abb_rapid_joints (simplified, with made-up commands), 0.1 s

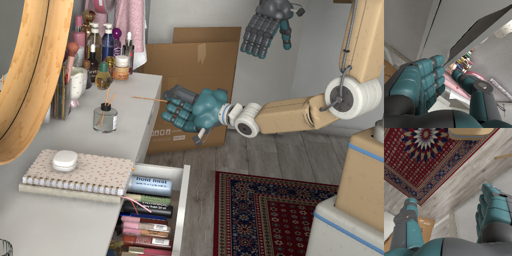R joints 50 12 47 14 -96 -84, 661 -243 93, 0 0 -100, 0 100 0, 156, tips 0 -96 181, 43 93 184, 14 93 184, -14 93 184, -43 93 184. L joints -4 -2 69 -151 -23 13, 569 285 4, 97 21 -9, -7 66 75, 17, tips 0 23 180, 43 -20 184, 14 -20 184, -14 -20 184, -43 -20 184. Torso joints 681. Camera -623 1373 605, 66 -65 -39, -67 -74 11
T_ROB_R: MoveAbsJ [50.5,11.8,46.8,13.7,-95.7,-84.3], v10, fine, tool0;
T_ROB_R: g_MoveTo 156.4;
T_ROB_R: Set_thumb [0.0,-95.8,180.6];
T_ROB_R: Set_index [42.7,92.9,183.7];
T_ROB_R: Set_middle [14.2,92.9,183.7];
T_ROB_R: Set_ring [-14.2,92.9,183.7];
T_ROB_R: Set_little [-42.7,92.9,183.7];
T_ROB_L: MoveAbsJ [-4.4,-2.2,69.1,-151.3,-23.0,13.1], v10, fine, tool0;
T_ROB_L: g_MoveTo 17.1;
T_ROB_L: Set_thumb [0.0,23.1,180.3];
T_ROB_L: Set_index [42.7,-19.8,184.0];
T_ROB_L: Set_middle [14.2,-19.8,184.0];
T_ROB_L: Set_ring [-14.2,-19.8,184.0];
T_ROB_L: Set_little [-42.7,-19.8,184.0];
Set_torso [681.3];

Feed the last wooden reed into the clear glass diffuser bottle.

T_ROB_L: MoveAbsJ [-3.7,-1.3,69.0,-150.0,-22.5,12.7], v60, fine, tool0;
T_ROB_L: g_MoveTo 16.8;
T_ROB_L: Set_thumb [0.0,23.2,180.4];
T_ROB_L: Set_index [42.7,-19.7,184.0];
T_ROB_L: Set_middle [14.2,-19.7,184.0];
T_ROB_L: Set_ring [-14.2,-19.7,184.0];
T_ROB_L: Set_little [-42.7,-19.7,184.0];
